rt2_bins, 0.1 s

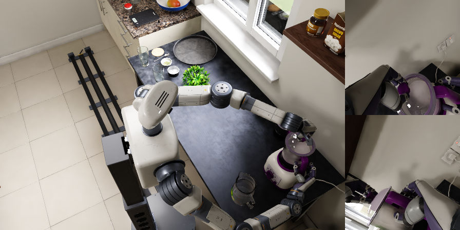R 711 -182 1062, 23 96 14, 97 -23 0, 43, tips 15 17 124, 21 75 125, 4 75 125, -12 76 122, -27 80 110. L 736 -99 1158, 9 1 -100, -99 -12 -9, 12, tips 16 -26 123, 24 -58 128, 4 -49 124, -12 -47 122, -28 -49 109. Base. Camera -18 -631 2359, 14 58 -80, 95 -30 -5

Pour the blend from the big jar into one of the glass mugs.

0 128 128 128 128 128 128 160 128 129 128 128 127 128 128 127 128 128 127 128 128 127 128 128 128 128 128 128 128 255 128 128 128 128 128 128 128 128 128 128 128 128 128 128 128 128 128 128
